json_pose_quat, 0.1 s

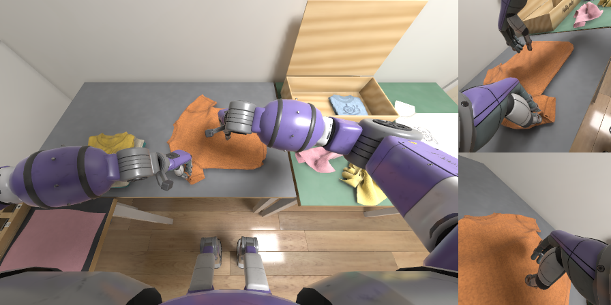R 468 13 92, 1 0 -100, 97 25 1, 33, tips 15 23 124, 21 71 126, 4 71 126, -13 72 122. L 320 155 38, -16 -1 -99, -87 47 14, 0, tips 16 -38 125, 21 -51 126, 6 -48 126, -12 -47 122. Base. Head 0 62. Camera 125 0 571, 47 0 -88, 0 -100 0
{"right": {"position": [0.468, 0.013, 0.092], "rotation": [0.001, 0.612, 0.791, 0.003], "gripper": 0.033, "thumb": [0.015, 0.023, 0.124], "index": [0.021, 0.071, 0.126], "middle": [0.004, 0.071, 0.126], "ring": [-0.013, 0.072, 0.122]}, "left": {"position": [0.320, 0.155, 0.038], "rotation": [0.073, 0.514, -0.854, -0.037], "gripper": 0.000, "thumb": [0.016, -0.038, 0.125], "index": [0.021, -0.051, 0.126], "middle": [0.006, -0.048, 0.126], "ring": [-0.012, -0.047, 0.122]}, "base": [0.000, 0.000, 0.000], "head": [-0.001, 1.083]}

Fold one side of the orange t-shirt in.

{"right": {"position": [0.441, -0.018, 0.090], "rotation": [0.001, 0.633, 0.774, 0.003], "ring": [-0.012, 0.072, 0.122]}, "left": {"gripper": 0.001, "thumb": [0.020, -0.074, 0.107], "index": [0.019, -0.029, 0.115], "middle": [0.005, -0.037, 0.120], "ring": [-0.012, -0.046, 0.121]}}
